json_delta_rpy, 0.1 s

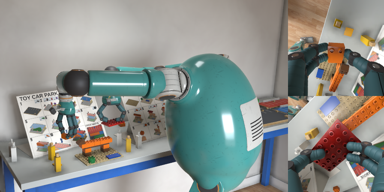R 448 78 149, -1 -1 -100, 82 57 -1, 37, tips 0 -28 129, 12 26 131, -12 26 131. L 471 345 158, 1 1 -100, 100 -6 1, 28, tips 0 23 146, 12 -22 147, -12 -22 146. Base. Camera -663 1362 714, 57 -79 -25, -81 -59 3

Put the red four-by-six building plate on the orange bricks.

{"right": {"position": {"x": 8.2, "y": 21.7, "z": -3.5}, "rotation": {"roll": -0.2, "pitch": -0.1, "yaw": -1.9}, "grip": 0.17}, "left": {"grip": 0.10}}
